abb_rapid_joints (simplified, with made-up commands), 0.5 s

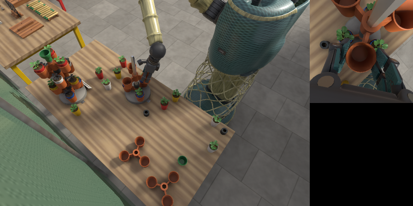R joints 133 36 40 124 91 65 123, 648 -203 224, 21 -23 -95, -74 -68 0, 58. Torso joints 580. Base. Camera 1062 402 1129, -32 -39 -86, -78 63 0
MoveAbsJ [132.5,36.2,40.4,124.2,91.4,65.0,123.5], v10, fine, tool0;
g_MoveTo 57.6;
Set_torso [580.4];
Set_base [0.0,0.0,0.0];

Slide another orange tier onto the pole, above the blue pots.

MoveAbsJ [128.3,35.2,39.1,124.2,86.3,62.8,127.2], v100, fine, tool0;
g_MoveTo 48.1;
